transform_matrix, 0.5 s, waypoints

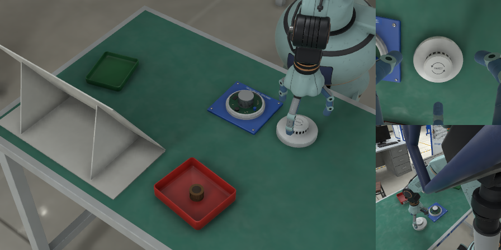R 385 105 72, -1 0 -100, 45 89 0, 116, tips 0 -66 147, 57 33 147, -57 33 147. Base. Camera 1457 449 1172, -59 -37 -72, -51 86 -3
matrix: -0.891 0.454 -0.005 0.385 0.454 0.891 0.001 0.105 0.005 -0.002 -1.000 0.072; gripper: 0.116; thumb: 0.000 -0.066 0.147; index: 0.057 0.033 0.147; middle: -0.057 0.033 0.147
base: 0.000 0.000 0.000

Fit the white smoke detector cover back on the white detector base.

matrix: -0.891 0.454 -0.005 0.384 0.454 0.891 0.002 0.105 0.005 0.000 -1.000 0.032; gripper: 0.109; thumb: 0.000 -0.061 0.147; index: 0.053 0.031 0.147; middle: -0.053 0.031 0.147
